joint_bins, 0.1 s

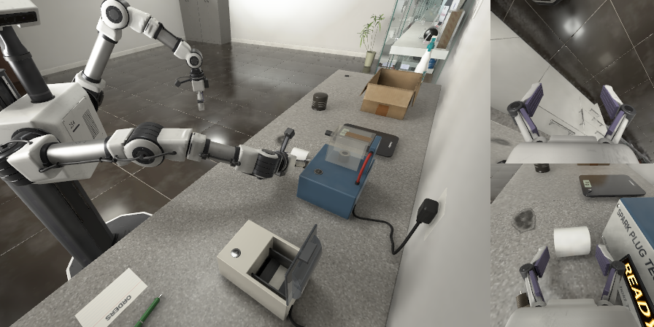R joints 103 9 32 69 -45 85, 891 -224 34, 67 58 -45, 67 -74 5, 80. L joints 147 0 97 0 -49 0, 564 248 59, 0 0 -100, 0 100 0, 96. Torso joints 560. Camera 627 -856 545, 10 78 -62, 99 -15 -3

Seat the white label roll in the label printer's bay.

126 128 124 126 127 131 212 128 128 128 128 128 128 255 128
